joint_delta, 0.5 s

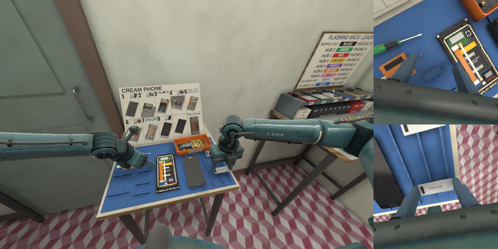R joints 85 54 -96 116 -97 82 -119, 399 -212 33, -1 0 -100, 3 -100 0, 65. L joints 103 40 -121 113 69 -41 41, 483 96 46, 37 -33 -86, -67 -74 -1, 69. Torso joints 381. Base. Camera 116 -16 473, 80 -14 -58, -18 -98 0

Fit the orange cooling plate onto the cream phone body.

R495499497498494495500499 L459504529482368332880500 T505
